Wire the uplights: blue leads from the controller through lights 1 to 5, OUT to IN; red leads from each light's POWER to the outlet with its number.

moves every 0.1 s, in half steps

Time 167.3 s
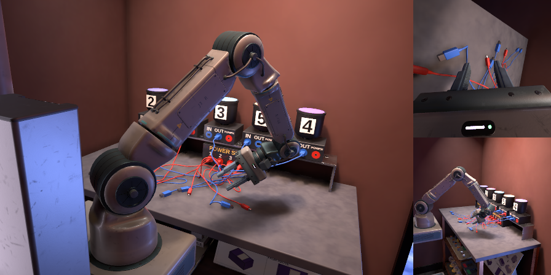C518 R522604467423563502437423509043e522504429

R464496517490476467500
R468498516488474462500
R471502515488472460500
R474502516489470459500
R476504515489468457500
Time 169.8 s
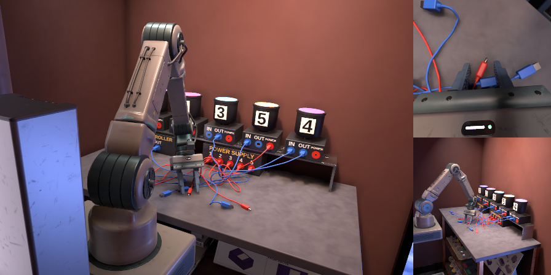C518 R497623480517588456407500464043e476500456

hold
R500506500500500500460
R500506500500500500460
R502506499500500500474
hold
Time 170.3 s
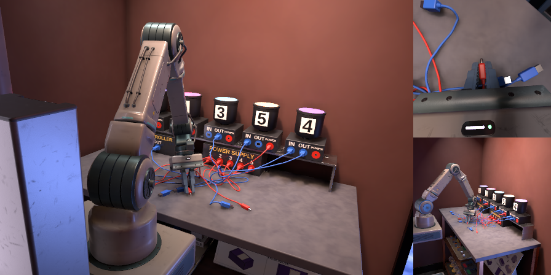C518 R497623480517588456407500464012e475500456

hold
hold
hold
hold
hold
R504500494
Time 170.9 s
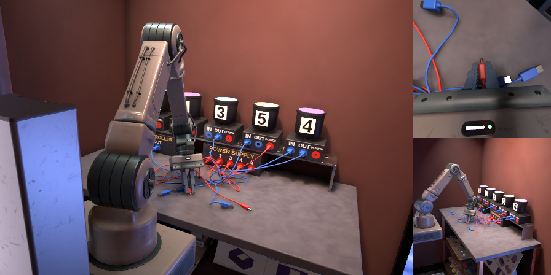C518 R497623480517588456407500464012e475500456

R506496487
R506496481
R506498481
R505502490
R501502497500500500510
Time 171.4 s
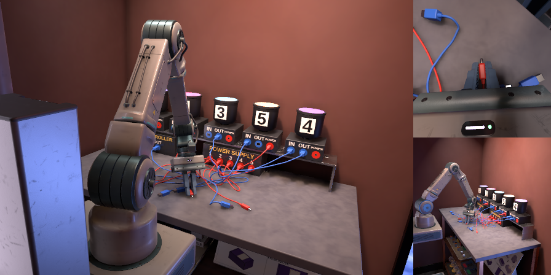C518 R499623476517588456407500464012e476498454

R498500501500500500506
hold
R500500500
hold
hold
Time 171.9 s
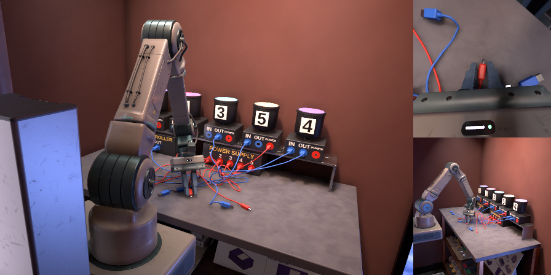C518 R499623476517588456407500464018e476498454

hold
R502500499
hold
hold
hold
hold
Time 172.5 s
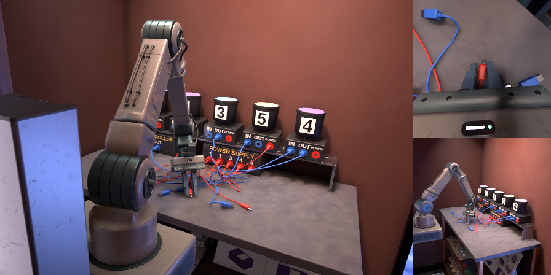C518 R499623476517588456407500464018e476498454

R497500510500514500503
R495500517500526500500
R498504513500520500500e500510513
R499506504e493506509
Re493504505
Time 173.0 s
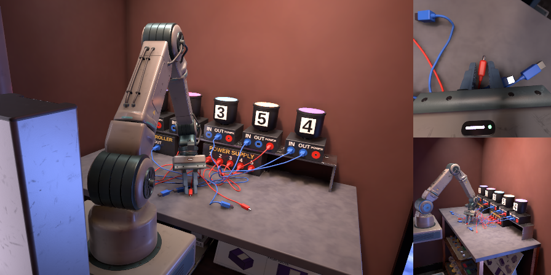C518 R498623478511588454403500477021e476500456

hold
R500504500500500500479
hold
hold
hold
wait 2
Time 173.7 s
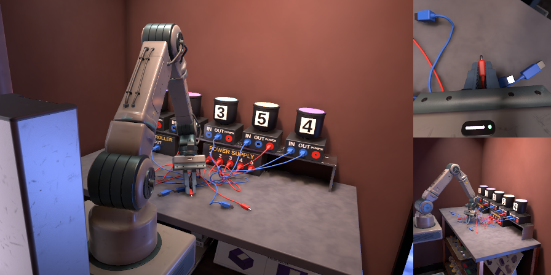C518 R498623478511588454403500477012e475500456

R503480501
R506456504
R513438502500494500500
R521432499500488500500
R530436495500478500500
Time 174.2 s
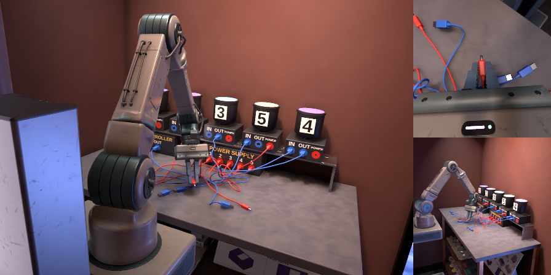C518 R501611479513588455404500472012e475494449

R540444492498468501500
R549454489498460501500
R555462487497456499500
R557472486499452498500
R557478486499450498500
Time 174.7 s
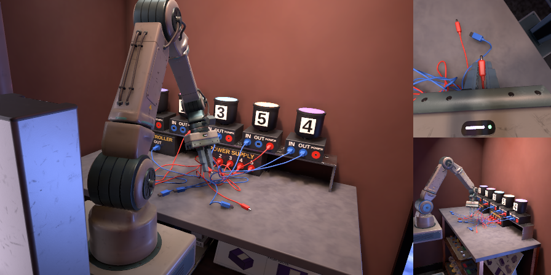C518 R514599476529588462421500439012e475487438

R557482486499450498500
R555486488500450500500
R554488491500450500500
R555488493499450498500
R553490494499448498500
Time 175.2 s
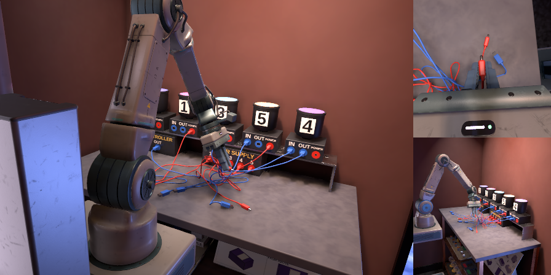C518 R529595472544587480458500409012e476482428

R552490496499448498500
R554490497500450500500
R555492499500450500500
R556492501501450497500
R556494503501450497500
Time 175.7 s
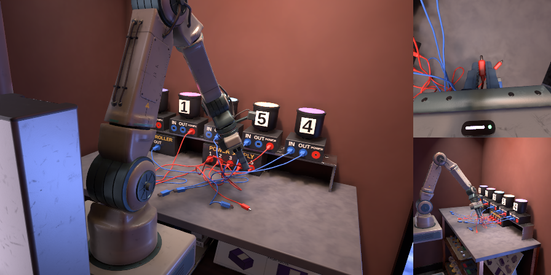C518 R544593472550587503506500400012e479480420

R557494505502452499500
R559494504500454500500
R562494505500456500500
R566494506502458499500
R565494504501466497500
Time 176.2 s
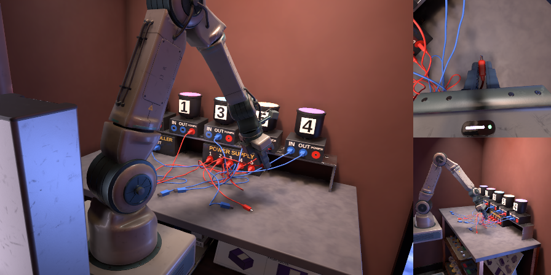C518 R561591473544586524547500411012e490480415

R560494502501474497500
R535496502
R513500500500496500500
hold
hold
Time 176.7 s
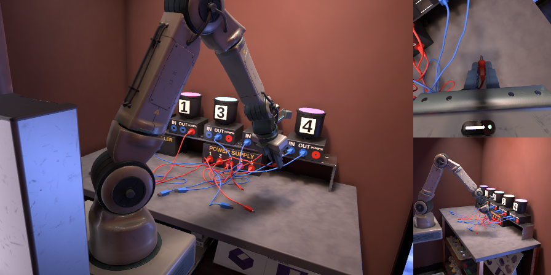C518 R569590474542586529557500418012e497482411

hold
R520500501500494500500
R541500507500488500500
R551502507500484500500
R552502509500480500500
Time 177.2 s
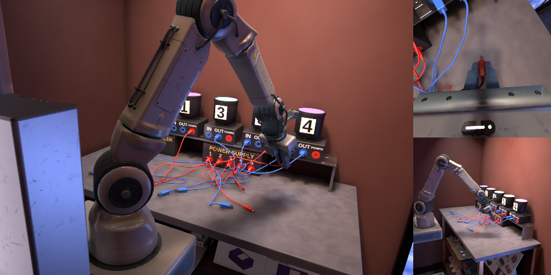C518 R576591475540586532563500422012e505484408

R550500509500476500500
R551500511500474500500
R549500512502472499500
R548500515502472499500
R550500514500472500500
